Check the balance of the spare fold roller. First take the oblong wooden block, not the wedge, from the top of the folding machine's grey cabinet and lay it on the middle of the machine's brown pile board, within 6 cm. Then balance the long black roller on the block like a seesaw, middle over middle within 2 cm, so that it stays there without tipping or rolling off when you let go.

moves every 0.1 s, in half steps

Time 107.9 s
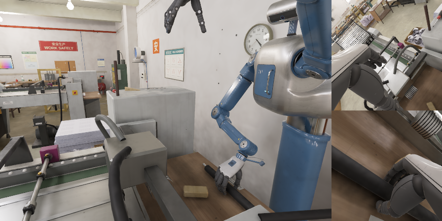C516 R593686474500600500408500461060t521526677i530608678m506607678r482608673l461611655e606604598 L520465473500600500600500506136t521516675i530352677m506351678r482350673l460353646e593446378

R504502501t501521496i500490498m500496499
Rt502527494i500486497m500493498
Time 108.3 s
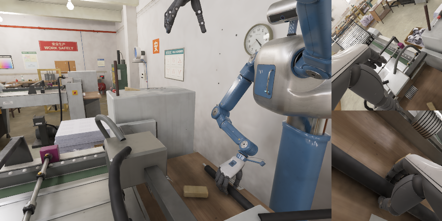C516 R593686474500600500408499461041t521538675i530599677m506602677r482607673l461610655e607604598 L520465473500600500600500506136t521516675i530352677m506351678r482350673l460353646e593446378

Rt500484502i500509502
Rt500489501i501506501m500501500
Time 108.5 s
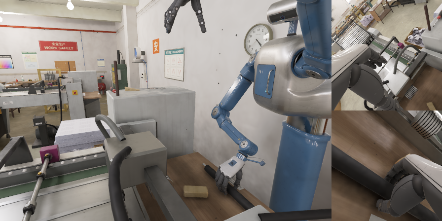C516 R593686474500600500408500461054t521529676i529604678m505605678r482607673l461610655e607604598 L521465473500600500600500506136t521516675i530352677m506351678r482350673l460353646e593446378

Rt500493501i501505501
Rt500497501
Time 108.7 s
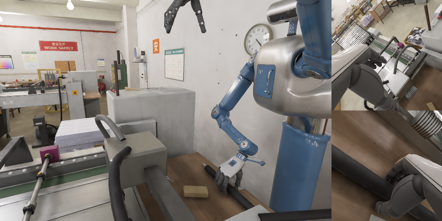C516 R593685474500600500408499461061t521523677i530606678m505605678r482607673l461610655e607604598 L520466473500600500600500506136t521516675i530352677m506351678r482350673l460353646e593446378

Rt500498500i500502500m500499500
Rt500506500i500495500m500496500r500496500l500497500
Rt500507499i500494500m500495500r500495500l500496500
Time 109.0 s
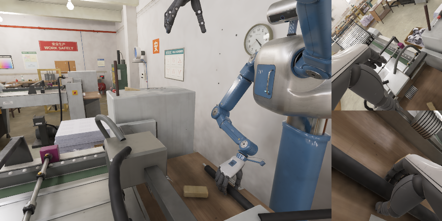C516 R593685474500600500408499461062t521522677i530607679m506604678r482606673l461609655e607604598 L520465473500600500600500506136t521516675i530352677m506351678r482350673l460353646e593446378

Rm500495500r500495500l500496500
Rt500507499i500493499m500495500r500495500l500496500
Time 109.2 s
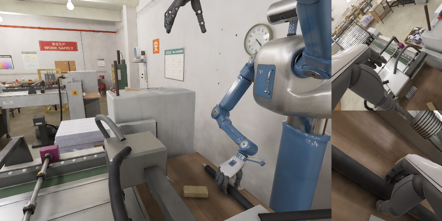C516 R593685474499600499408499461054t521527677i530604679m506601678r482603673l461607655e607604598 L520465473500600500600500506136t521516675i530352677m506351678r482350673l460353646e593446378

Ri500492499m500495500r500495500l500495500
Rt500504500m500495500r500495500l500495500
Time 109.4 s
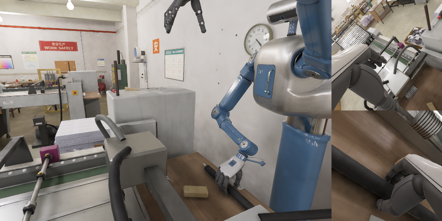C516 R593686474499600499408499461046t521531676i530599678m506598678r482599673l461603655e607604598 L520466473500600500600500506136t521516675i530352677m506351678r482350673l460353646e593446378

Rt500504500i500495500m500500499r500500499l500495500
Rt500504500i500501500r500501500l500495500
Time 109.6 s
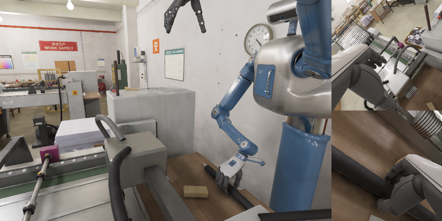C516 R593686474500600500408499461043t521532677i530597678m506597678r482598673l461600655e607604598 L520466473500600500600500506136t521516675i530352677m506351678r482350673l460353646e593446378

Rt500505500m500501500l500495500
R505502504503500499500t500505500l500495500
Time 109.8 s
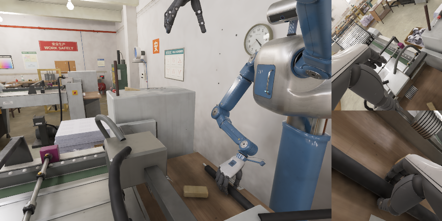C516 R593686474500600500408499461042t521534677i530597678m506598677r482599673l461597655e607604598 L520465473500600500600500506136t521516675i530352677m506351678r482350673l460353646e593446378

Rt500505500l500494500
R502504501t500501500r500499500l500500499
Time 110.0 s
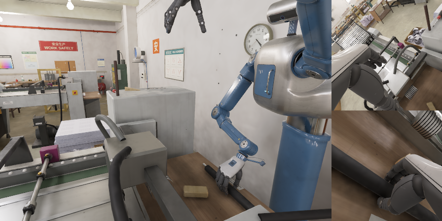C516 R593685474500600500408500461041t521536677i530598678m505598678r482600673l461595655e607604598 L520465473500600500600500506136t521516675i530352677m506351678r482350673l460353646e593446378

Rt501514497i499492499m500495499r500497499l501501500
Rt503529491i499485496m500492497r500496499
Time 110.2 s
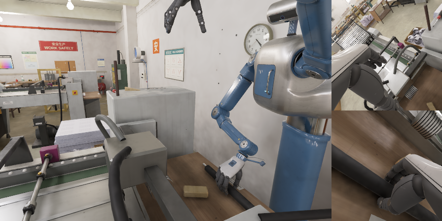C516 R593686474500600501408500461041t521536677i530598678m505598678r482599673l461595655e606604598 L520465473500600500600500506136t521516675i530352677m506351678r482350673l460353646e593446378

Rt504539486i499480494m501490496r501495499l500499500
Rr501495499l500498499
